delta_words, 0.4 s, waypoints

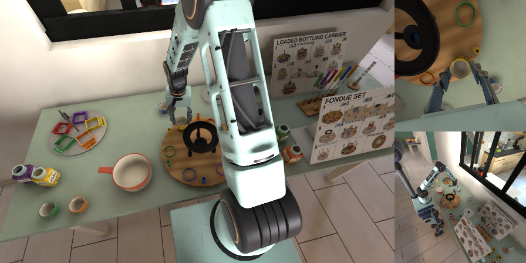R -74 666 517, 0 100 0, -100 -1 -1, 55. Base. Camera 751, 0 83 56, 100 0 0

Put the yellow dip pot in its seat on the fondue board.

R down 8 away 3 close 9 B500500500
